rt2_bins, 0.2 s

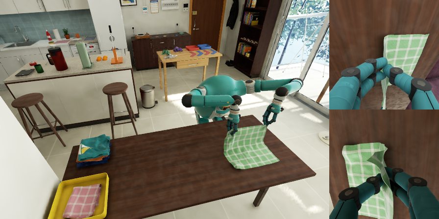R 507 -145 144, 24 -6 -97, -97 0 -24, 0, tips 0 -5 146, 12 3 147, -12 6 147. L 490 134 157, 22 -33 -92, 97 0 23, 0, tips 0 6 145, 12 -3 147, -12 -3 147. Base. Camera 1253 -731 959, -81 14 -58, 20 98 -5

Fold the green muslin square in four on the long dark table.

0 115 126 117 128 133 128 255 128 128 128 128 128 128 128 128 128 115 126 117 129 133 128 255 128 128 128 128 128 128 128 128 128 128 128 128
